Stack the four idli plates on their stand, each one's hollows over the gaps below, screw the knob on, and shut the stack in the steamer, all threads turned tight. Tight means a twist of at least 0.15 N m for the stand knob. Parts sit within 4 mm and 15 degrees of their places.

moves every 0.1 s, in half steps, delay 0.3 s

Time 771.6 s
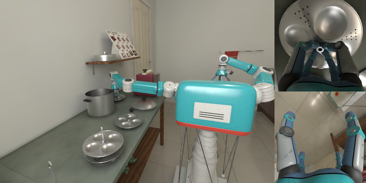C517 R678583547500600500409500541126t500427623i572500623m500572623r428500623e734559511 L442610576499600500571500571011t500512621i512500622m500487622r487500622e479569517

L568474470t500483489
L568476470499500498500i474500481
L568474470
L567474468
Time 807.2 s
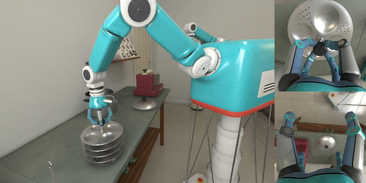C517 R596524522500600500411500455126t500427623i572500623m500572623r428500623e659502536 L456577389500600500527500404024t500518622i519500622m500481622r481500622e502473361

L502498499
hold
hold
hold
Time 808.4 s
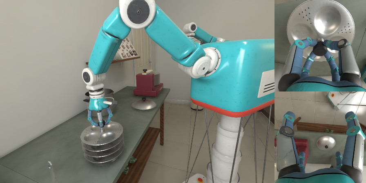C517 R596524522500600500411500455126t500427623i572500623m500572623r428500623e659502536 L456578389500600501527501404024t500518622i519500622m500481622r481500622e501474361

L505500497
L506500499
L505500501
hold
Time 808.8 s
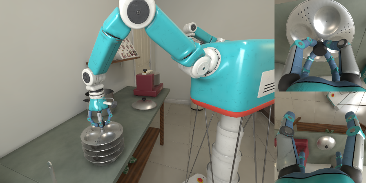C517 R596524522500600500411500455126t500427623i572500623m500572623r428500623e659502536 L456579388500600502527501404024t500518622i519500622m500481622r481500622e501474361

hold
hold
L504502500
L504508500
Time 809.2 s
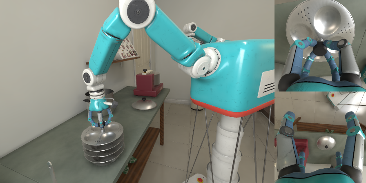C517 R596524522500600500411500455126t500427623i572500623m500572623r428500623e659502536 L457579388500600501527501404024t500518622i519500622m500481622r481500622e501474361

L504510500
L503510498
L502498499
hold
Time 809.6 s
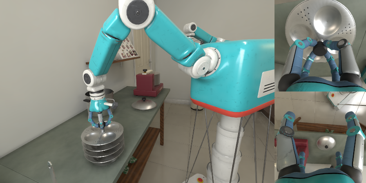C517 R596524522500600500411500455126t500427623i572500623m500572623r428500623e659502536 L457580388500600501527501404024t500518622i519500622m500481622r481500622e501475361

L502498499
hold
hold
hold
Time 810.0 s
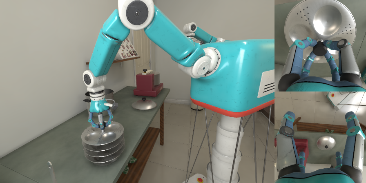C517 R596524522500600500411500455126t500427623i572500623m500572623r428500623e659502536 L457580388500600501527501404024t500518622i519500622m500481622r481500622e501475361

L502498499500504500500
L502498499500522500500t500477486i466500475m500534476r533500477
L502498499500548500500t500479488i468500478m500532479r531501480
L502498499501576502500t500480489i470501480m500530481r529501482
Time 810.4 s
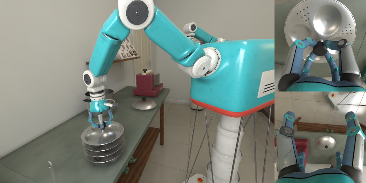C517 R596524522500600500411500455126t500427623i572500623m500572623r428500623e659502536 L457580388500600501526501404024t500518622i519500622m500481622r481500622e501475362

L502498499501598502500t500481490i471501481m500529482r528501483
L502498499501608502500t500482491i472501483m500528484r527501485
L502498499501612502500t500483491i474501484m500526484r526501485
L502498499501612502500i475501485m500525485r525501486
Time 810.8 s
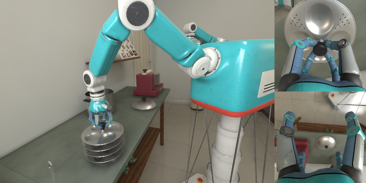C517 R596524522500600500411500455126t500427623i572500623m500572623r428500623e659502536 L457580388500600501493501400025t500518622i519500622m500481622r481500622e501476361

L502498499501610502500t500484492i476501486m500524487r524501487
L502498499501612502500t500485493i477501487m500523488r523501488
L502498499501612502500i478501488m500522488r522501488
L502498499501612502500t500486493i478501488e501512486
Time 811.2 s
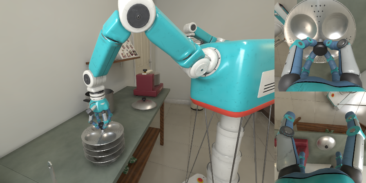C517 R596524522500600500411500455126t500427623i572500623m500572623r428500623e659502536 L457580389500600502416501445025t500519622i519500622m500481622r481500622e501477359

L502500499499610503500i479501489m500521489r520501489
L502500499501612502500t500487494i480501490m500520490r519501490
L503498498501612502500i481501490m500519490r519501490
L503498498501612502500t500488494i481501490m500519491r518501491
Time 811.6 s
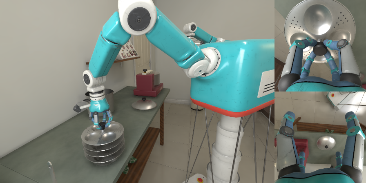C517 R596524522500600500411500455126t500427623i572500623m500572623r428500623e659502536 L457580389500600502401500514025t500519622i519500622m500481622r481500622e501479356

L502500499501610502500i481501490m500518491r518501491
L502500499501610502500i482501491r517501492
L502498499501610502500t500488495i482501491m500517492r517501492
L502500499501612502500i482501491r517501492
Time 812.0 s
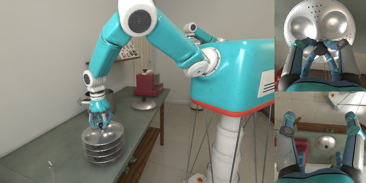C517 R596524522500600500411500455126t500427623i572500623m500572623r428500623e659502537 L457580389500600502453499588025t500519622i519500622m500481622r481500622e502480355

L502500499501612502500e501510490
L502498499501612502500t500489495i482501491r516501492
L502500499501610502500i483501492m500516493r515501493
L502500499501610502500t500490495i484501492m500515493r514501493
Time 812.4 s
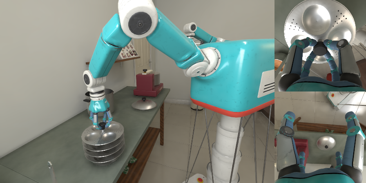C517 R596524522500600500411500455126t500427623i572500623m500572623r428500623e659502537 L457580389500600502533498595026t500519623i519500622m500480622r481500622e502481354

L502500499501612502500t500491496i485501493r514501494
L502500499501612502500i485501493m500514494r513501494
L501500497501608502500t500493497i489501495m500511495r510501496
L502500499501588502500t500498499i496500499m500504499r504500499
